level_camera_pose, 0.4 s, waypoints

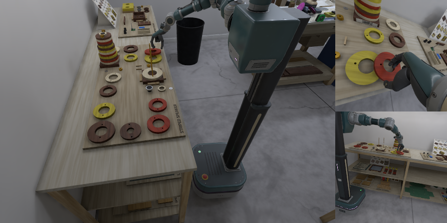R -84 646 1327, 1 99 -15, -91 7 41, 49, tips 15 15 124, 24 79 125, 7 79 125, -10 40 66, -21 39 59. Base. Camera 1584, -1 71 70, 100 1 0
R479661582501599485409507541049t500500500i500500500m500500500r500500500l500500500 B500500500

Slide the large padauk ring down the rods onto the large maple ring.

R479669581501599485409507541034t500506500i500492500m500490500l501501500 B500500501
